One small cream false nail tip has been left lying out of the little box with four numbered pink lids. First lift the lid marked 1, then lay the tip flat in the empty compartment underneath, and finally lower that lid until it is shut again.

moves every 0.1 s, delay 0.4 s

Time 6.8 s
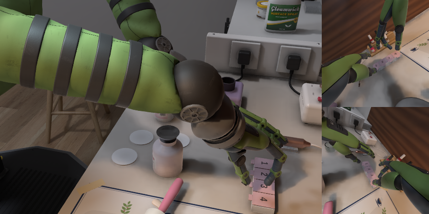C533 R533611358498600500590502543043t521572639i526650624m506608644e420528344 L533621394519598495405520525061t525413631i527342617m505331624e452511467

hold
hold
R498505502 L500507500
R497510502 L502514500
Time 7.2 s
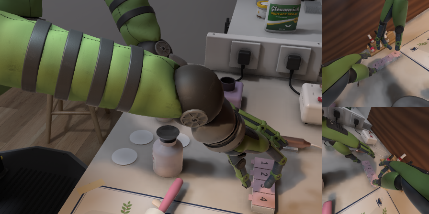C533 R533612358499600499590501543043t521572639i526650624m506608644e421529344 L533621394520598494405521525061t525413631i527342617m505331624e452512466

R497515502 L504518500
R498514501e503513498 L506516499
R499512501 L507510499
R499509501 L507506499
R499505501 L507502500
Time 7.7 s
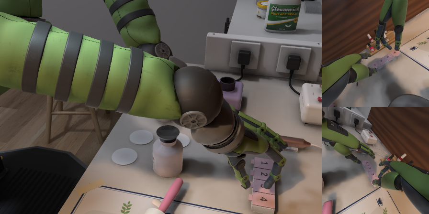C533 R533613358499600499590501543043t521572639i526650624m506608644e421529344 L533623394520598495405521525061t525413631i527342617m505331624e452514465

R499502501 L505500500
L504497500
R499501501 L503494500
L503491500
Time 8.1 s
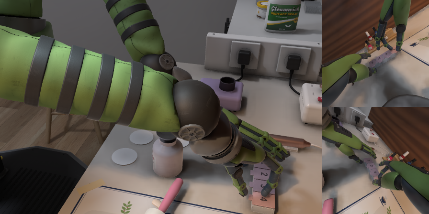C533 R532618358498600500590502543043t521572639i526650624m506608644e421532343 L535628393520598494405521525061t525413631i527342617m505331624e454519464

L503489500
Rm499500501 L505486500
L506483499
L509481499
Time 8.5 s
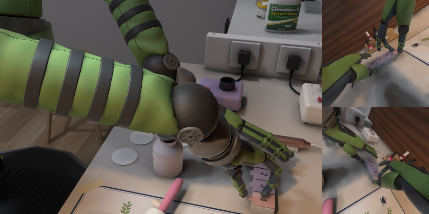C533 R532618358499600500591501543042t521572639i526650624m506607643e421532343 L537628393520598494405521525061t525413631i527342617m505331624e455520464

Rm500500501 L512480498
L515481497
L517483497
R499501501m500501501 L518486496
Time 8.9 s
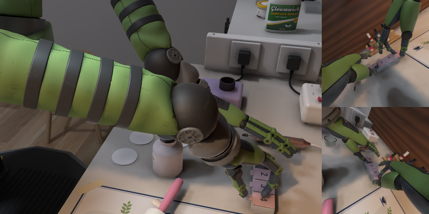C533 R532618358500600500590500543042t521572639i526650624m506607644e420532343 L538624393520598494405521525061t525413631i527342617m505331624e456518466

Rm500501500 L520490497
L519493496
R498500501499500502500m500502500 L517494497500501500500
R493492501m500502500 L509485502501504500500
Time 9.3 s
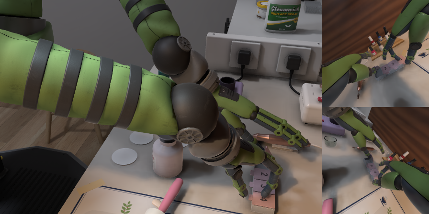C533 R532618358500600500590500543042t521572639i526650624m506607644e420532343 L543618391520598495405521525061t525413631i527342617m505331624e458519468

R485483501 L502471509501508501500
R468475501499501502500 L495455522501512502500
R451472502499502502500m500499500 L491446533501515503500e510447549
R437476501499503502500 L489443543502516504500
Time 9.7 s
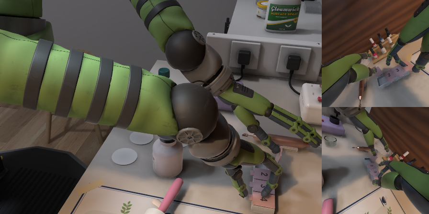C533 R532618358500600500590500543042t521572639i526650624m506607644e420532343 L549616390520598495405520525061t525413631i527342617m505331624e461523469

R430482501499503502500 L489445551502516504500
R427489500499503503500m500499500 L490448556502515504500
R426494500500503503500e449462494 L490451560501514504500
R426499500500503503500e450465497 L491455563501513503500
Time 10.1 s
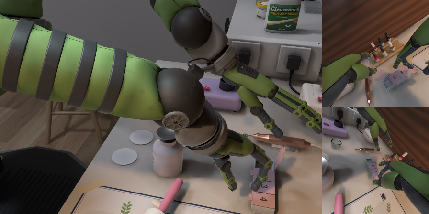C533 R525612358498600499591503542043t521572639i526650624m506609644e414524341 L549605394518598494408519535061t525413631i527342617m505331624e463513477

R427503501500503503500e453469499 L491458565501512503500
R434509501499503503500e462474502 L491460567502512503500
R443514501499503503500e472481503 L492462567502511503500
R459518501e484490502 L493466562501510503500
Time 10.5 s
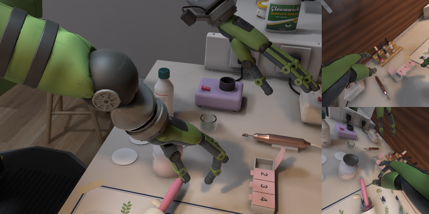C533 R502608358496600497592505539043t521572639i526650624m506608644e398508338 L546589411513599494415514550061t525413631i527342617m505331624e465496498

R473519501 L494471555501508503500
R486514501500501501500 L495478545501506502500
R493508501 L496483535501504502500
L497490522
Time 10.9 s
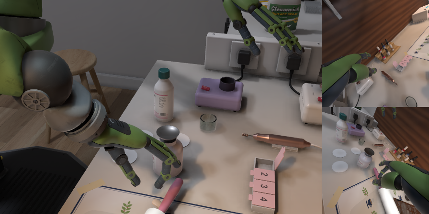C533 R481610358493600497593507536043t521572639i526650624m506608644e384499339 L543576431510599494422511561061t525413631i527342617m505331624e465487521

L498494512500501501500
hold
hold
hold
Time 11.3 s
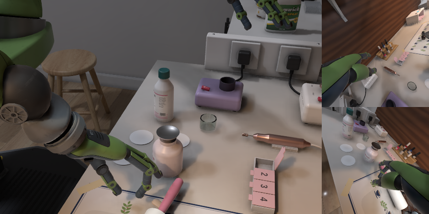C533 R474615358492600497594509534043t521572639i526650624m506608644e383498339 L542568446507600494426509567061t525413631i527342617m505331624e463484538

Ri501509491m500512500
Ri501512488m499519497
Ri501510490m499518497
Rm499514497
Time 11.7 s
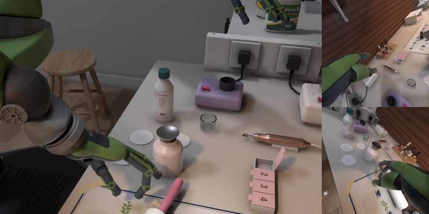C533 R474616358492600497594509534043t521572639i526650624m506608644e383498339 L541567449507600494427509568061t525413631i527342617m505331624e462483541

Rm500509499
Rm500508499
Rm500507499
Rm500507499
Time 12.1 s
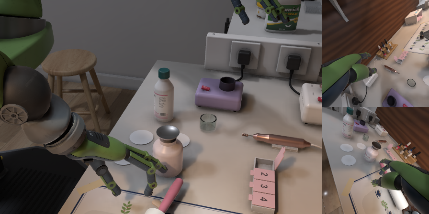C533 R474616358492600497594509534058t521572639i527662613m505627641e383498339 L541567449506600494427509568061t525413631i527342617m505331624e462483541

Rm500507499
Rm500505499
hold
hold
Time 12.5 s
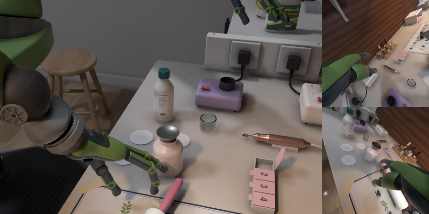C533 R474616358492600497594509534063t521572639i527662612m505638640e383498339 L541567449506600494427509568061t525413631i527342617m505331624e462483541

R499504500m500501500
R499509500
R499513500
R500514501
R500512501
R500509501
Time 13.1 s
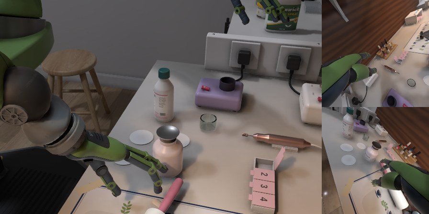C533 R474616358492600497594509534067t521572639i527662612m505644639e383498339 L541567449506600494427509568061t525413631i527342617m505331624e462483541

R498505500
R496502501
R492501501m500499500
R488500501
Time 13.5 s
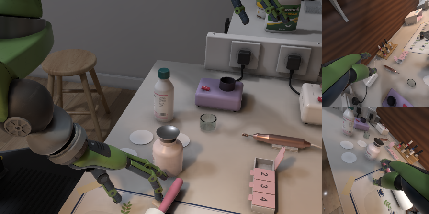C533 R474621358492600497594509534067t521572639i527662612m505644639e385500339 L541567449506600494427509568061t525413631i527342617m505331624e462483541

R484500501m501497501
R482499502m501496502
R482499502m501495502
R483499502m501496503
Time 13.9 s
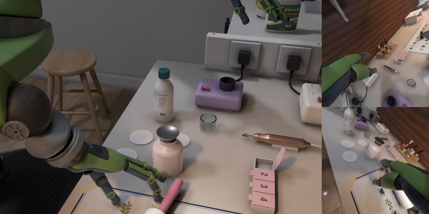C533 R473622358492600497594508534067t521572639i527662612m505645638e385500338 L541567449506600494427509568061t525413631i527342617m505331624e462483541

R486500501m500497503
R489500501m499499502
Rm499500501
R496500501m499500500
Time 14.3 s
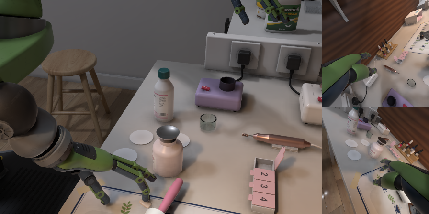C533 R468622358492600497594508534066t521572639i527662612m506643639e382498339 L541567449506600494427509568061t525413631i527342617m505331624e462483541

Rm499499500
Rm500498499
Rm501497499
Rm502496500
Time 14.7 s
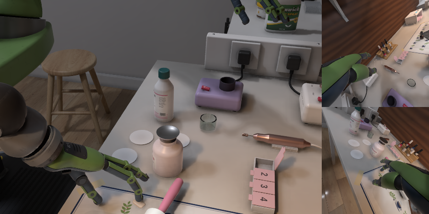C533 R465622358493600497594508534067t521572639i527662612m505645639e380497339 L541567449506600494427509568061t525413631i527342617m505331624e462483541

Rm502497501
Rm502498502
Rm501499503
Rm500498504
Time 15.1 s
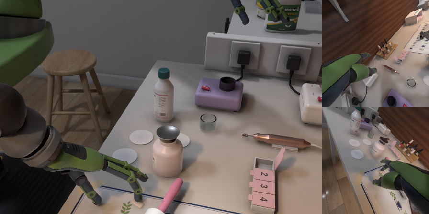C533 R465622358492600497594508534066t521572639i527662612m505644638e380497339 L541567449506600494427509568061t525413631i527342617m505331624e462484541

R499496501m499498504
R499492501m498500502
R500490503500504500500m497502500
R502491505500509498500m497504497
R504492508500513496500m500502497
